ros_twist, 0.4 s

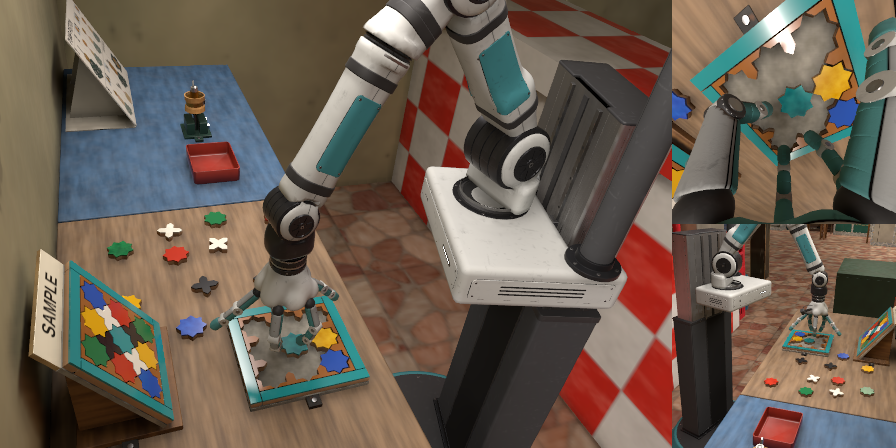R 438 177 71, -1 0 -100, -36 93 0, 54, tips 0 -35 147, 112 -37 129, 21 28 147, -21 28 147, -112 -36 130. Base. Camera 463 877 814, -11 -80 -58, -99 6 10

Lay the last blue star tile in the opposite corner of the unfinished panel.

twist: {linear: {x: 0.202, y: -0.062, z: 0.000}, angular: {x: -0.01, y: 0.01, z: -0.55}}
gripper: {position: 0.054}
thumb: {thumb_x: 0.000, thumb_y: 0.000, thumb_z: 0.000}
index: {index_x: 0.000, index_y: 0.000, index_z: 0.000}
middle: {middle_x: 0.000, middle_y: 0.000, middle_z: 0.000}
ring: {ring_x: 0.000, ring_y: 0.000, ring_z: 0.000}
little: {little_x: 0.000, little_y: 0.000, little_z: 0.000}
cmd_vel: {linear: {x: 0.000, y: 0.000}, angular: {z: 0.000}}
